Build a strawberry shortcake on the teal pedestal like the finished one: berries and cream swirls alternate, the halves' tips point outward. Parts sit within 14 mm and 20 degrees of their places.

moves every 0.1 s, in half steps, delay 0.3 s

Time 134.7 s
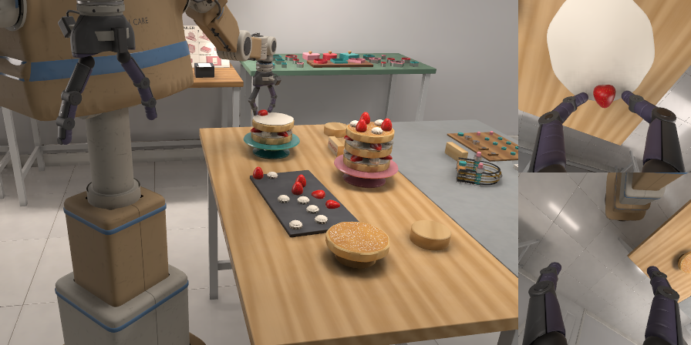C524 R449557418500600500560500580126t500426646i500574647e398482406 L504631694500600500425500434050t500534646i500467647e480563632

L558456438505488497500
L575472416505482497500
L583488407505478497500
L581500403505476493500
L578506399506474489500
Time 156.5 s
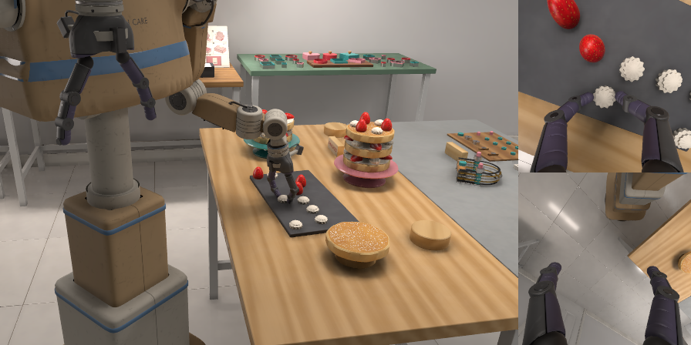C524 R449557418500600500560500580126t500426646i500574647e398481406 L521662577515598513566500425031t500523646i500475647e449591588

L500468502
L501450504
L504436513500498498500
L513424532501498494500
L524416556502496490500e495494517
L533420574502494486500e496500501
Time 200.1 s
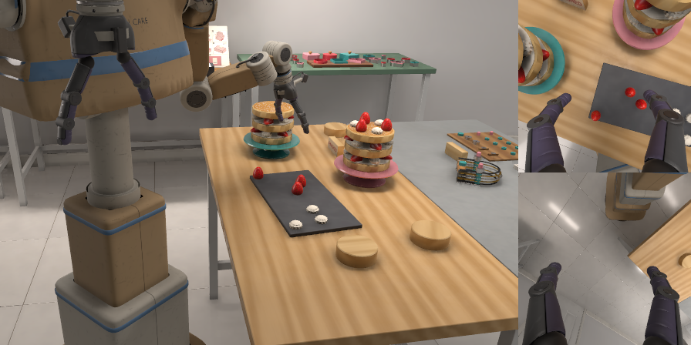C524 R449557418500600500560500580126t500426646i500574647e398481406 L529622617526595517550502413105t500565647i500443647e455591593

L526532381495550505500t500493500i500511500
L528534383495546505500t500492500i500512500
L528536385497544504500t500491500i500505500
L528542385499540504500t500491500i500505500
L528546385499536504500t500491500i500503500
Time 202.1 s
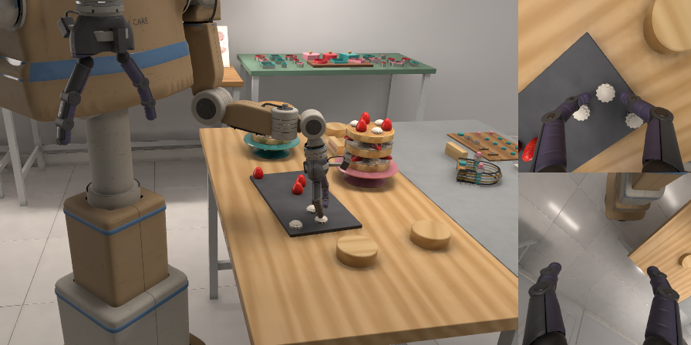C524 R449557418500600500560500580126t500426646i500574647e397481406 L546658548518598493468500405040t500529646i500472647e470592566

L498500502t500498500i500505500
Li500503499
Lt500497499i500504499
Lt500496499i500506499
hold
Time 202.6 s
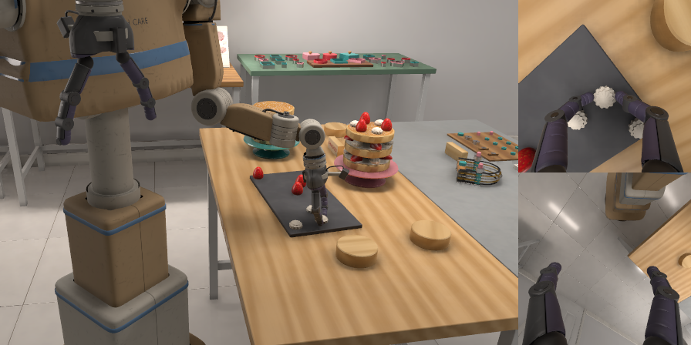C524 R449557418500600500560500580126t500426646i500574647e397481406 L546662548519598493468500405030t500524646i500477646e470592566

Li500505499
L498496502
L498484502
L500466502
L501446506500498498500
L504430515499494496500
L517414533497490491500
L530406553498486490500
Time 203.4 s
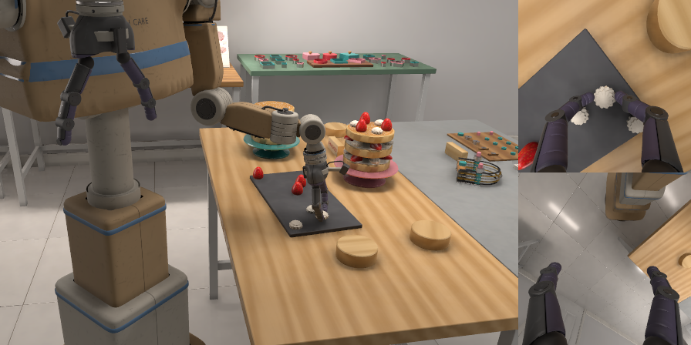C524 R449557418500600500560500580126t500426646i500574647e397481406 L546656548520598494469500405030t500523646i500477647e469592568

L542406571496480485500
L546414584496478483500
L544418594499474482500
L540424599499472480500
L533432602499470480500
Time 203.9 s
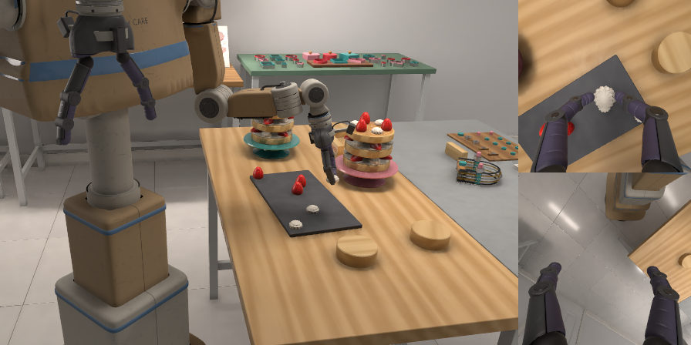C524 R449557418500600500560500580126t500426646i500574647e397481406 L555632564532595495483500401030t500523646i500477647e472592575

L528434607501468482500
L519436612502468484500e521492538
L513440617504466486500e520490543
L502446618503466490500e518488551
L494452620503464496500e520486556
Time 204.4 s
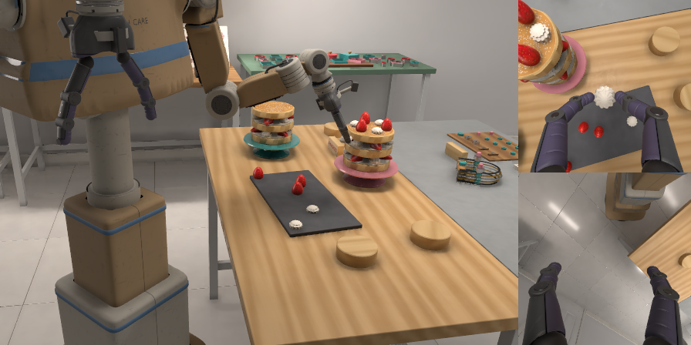C524 R449557418500600500560500580126t500426646i500574647e397481406 L564613592548588506512500401030t500523646i500477647e477591582

L485460623502464500500e519482560
L475468622501466504500e517478559
L466472620499466508500
L458478619495466509500
L448486617492466513500
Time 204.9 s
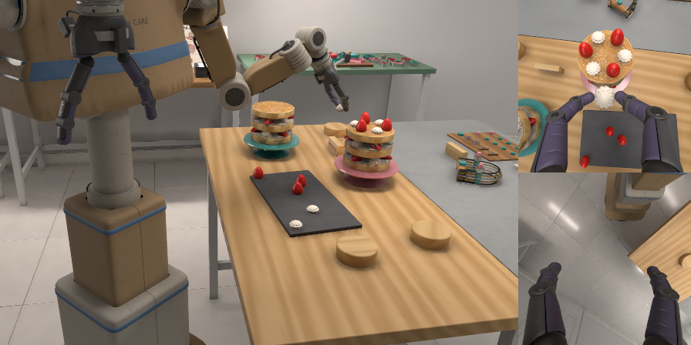C524 R449557418500600500560500580126t500426646i500574647e397481406 L562602626545586522543501410030t500523646i500477647e482587596

L442492615492468515500
L437496612490470515500
L431502607488472514500
L423512606488474514500
L420522599488478512500
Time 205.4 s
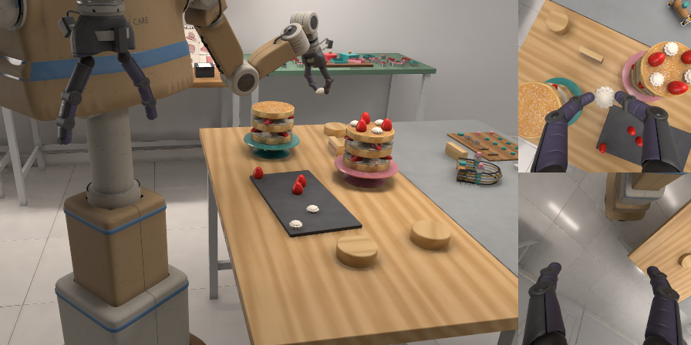C524 R449557418500600500560500580126t500426646i500574647e397481406 L548599658528593526568500427030t500523646i500477647e486579610

L426538588488480510500
L436552575491484509500
L454558552495490507500
L474558524499494506500
L489552508
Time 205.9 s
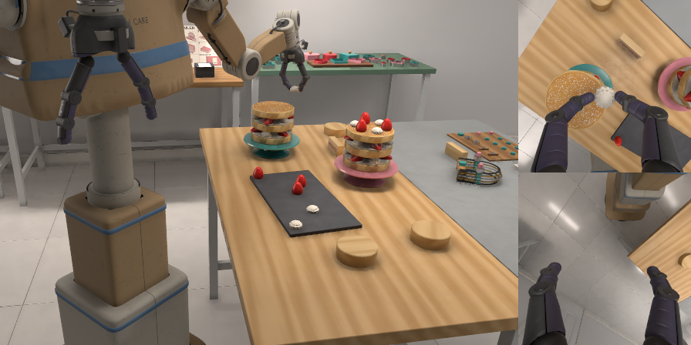C524 R449557418500600500560500580126t500426646i500574647e397481406 L530607681515597518581499441030t500523646i500477647e487573618

L494538501
L496518499
hold
hold
Lt500498500i500504499
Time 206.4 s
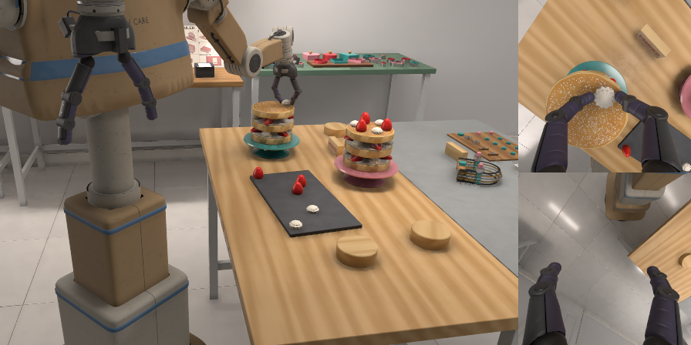C524 R449557418500600500560500580126t500426646i500574647e398482406 L525620686511598517583500444030t500523646i500477647e488572619

Lt500499500i500501500
Lt500501500i500499500
Lt500503500i500497500
Lt500505500i500495500
Lt500509500i500491500
hold
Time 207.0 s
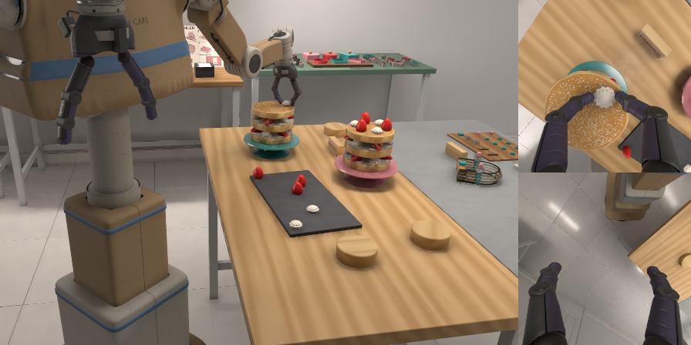C524 R449557418500600500560500580126t500426646i500574647e398481406 L526620687511598517583501444032t500524646i500476647e488572619

hold
hold
hold
hold
hold
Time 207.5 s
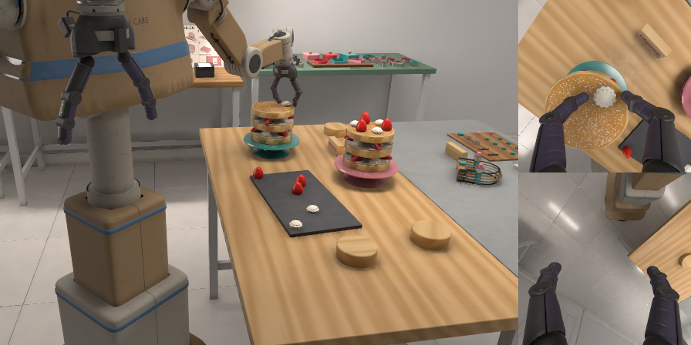C524 R449557418500600500560500580126t500426646i500574647e398481406 L526620687511598517583501444050t500533646i500467647e488572619

L496494499
L496480499
L498466498
L506450489
L514442474500504498500
L535450443502508498500
L556464413504512499500
